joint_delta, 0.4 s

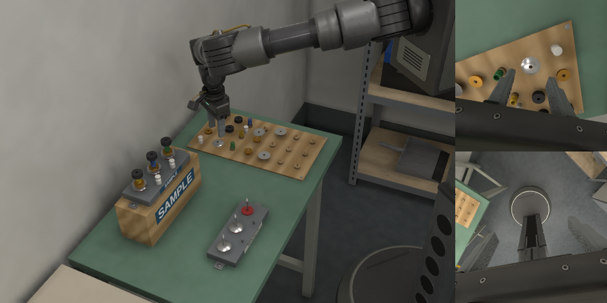R joints 132 15 -83 134 -70 40 -141, 307 -81 478, 0 0 -100, 0 -100 0, 110. L joints 59 66 -84 79 -66 -7 19, 436 563 59, 0 0 -100, 99 15 0, 50. Torso joints 895. Base. Camera -889 999 1125, 72 -26 -64, -37 -93 -5

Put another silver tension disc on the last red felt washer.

R499500499499499500498500 L493496499493510497496500 B500500500
